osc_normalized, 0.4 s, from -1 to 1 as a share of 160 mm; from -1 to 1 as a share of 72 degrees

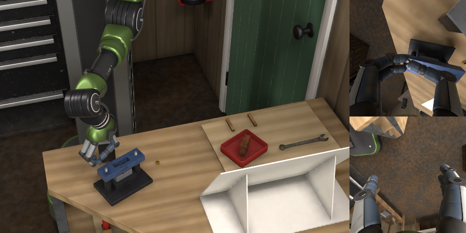R 662 -198 184, 0 0 -100, 100 0 0, 126, tips 0 -75 146, 12 74 147, -12 74 147. L 599 144 120, 14 -14 -98, -72 67 -20, 1, tips 0 9 129, 12 -9 131, -12 -9 130. Base. Camera 1667 448 1285, -74 -6 -67, -8 100 0

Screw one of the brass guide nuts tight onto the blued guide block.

[0.000, 0.000, 0.000, 0.000, 0.000, 0.000, -1.00, 0.000, 0.000, 0.000, 0.000, 0.000, 0.000, 0.000, 0.000, 0.000, 0.048, 0.074, -0.033, -0.001, -0.002, -0.005, 1.00, 0.000, 0.000, 0.000, 0.000, 0.000, 0.000, 0.000, 0.000, 0.000, 0.000, 0.000, 0.000]
